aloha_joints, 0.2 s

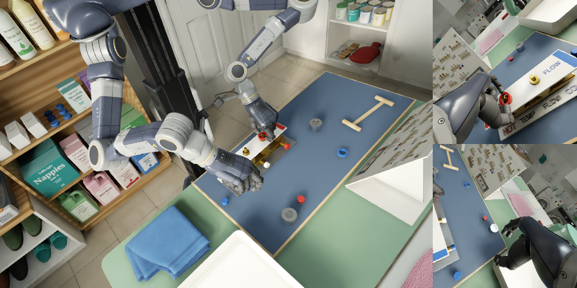R joints 46 48 -62 93 51 -76 -9, 542 -170 188, 0 0 -100, 82 57 0, 52, tips 15 13 124, 24 80 125, 6 80 126, -10 40 66, -21 39 60. L joints 24 75 -120 110 26 -74 104, 415 44 101, 0 0 -100, -100 7 0, 15, tips 17 -25 107, 18 -67 108, 6 -44 65, -10 -42 58, -22 -41 53. Torso joints 706. Base. Camera 894 -388 780, -62 33 -71, 64 74 -22
[0.427, 1.314, -2.088, 1.920, 0.445, -1.283, 1.807, 0.16, 0.017, -0.025, 0.107, 0.018, -0.067, 0.108, 0.006, -0.044, 0.065, -0.010, -0.042, 0.058, -0.022, -0.041, 0.053, 0.808, 0.836, -1.076, 1.618, 0.885, -1.326, -0.150, 0.54, 0.015, 0.013, 0.124, 0.024, 0.080, 0.125, 0.006, 0.080, 0.126, -0.010, 0.040, 0.066, -0.021, 0.039, 0.060, 0.706, 0.000, 0.000, 0.000]

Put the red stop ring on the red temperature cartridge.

[0.423, 1.307, -2.098, 1.910, 0.435, -1.277, 1.814, 0.00, 0.018, -0.027, 0.106, 0.018, -0.064, 0.106, 0.006, -0.044, 0.065, -0.011, -0.042, 0.057, -0.021, -0.041, 0.053, 0.808, 0.837, -1.075, 1.618, 0.886, -1.326, -0.149, 0.54, 0.016, 0.013, 0.125, 0.024, 0.080, 0.125, 0.006, 0.080, 0.126, -0.010, 0.041, 0.066, -0.021, 0.039, 0.060, 0.706, 0.000, 0.000, 0.000]
